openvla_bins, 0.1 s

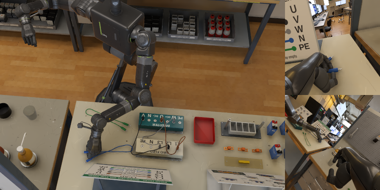R -652 -300 1906, 14 82 56, 31 50 -81, 10, tips 18 29 106, 17 65 108, 6 43 74, -10 40 66, -22 39 60. L -320 338 1812, -42 55 72, -18 -83 53, 3, tips 18 -34 106, 18 -59 108, 6 -43 74, -10 -40 66, -21 -39 60. Base. Camera 1716, 1 -53 -85

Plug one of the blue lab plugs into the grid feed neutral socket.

128 128 128 128 128 128 28 128 128 128 128 128 128 128 128 128 128 128 128 128 128 128 128 128 128 128 128 128 0 129 124 125 129 133 125 128 128 127 128 128 127 128 128 126 128 128 128
